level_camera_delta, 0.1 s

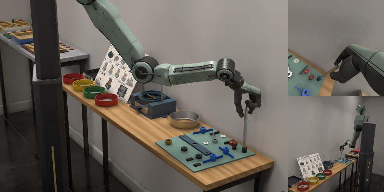R 436 766 1870, 8 100 3, 86 -9 50, 15, tips 20 32 148, 21 80 150, 8 53 90, -13 49 80. Base. Camera 966, 0 35 94, 100 0 0

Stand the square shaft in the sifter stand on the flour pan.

R500500500500500500493t500505500i500496500m500500501r501500499 B500500500
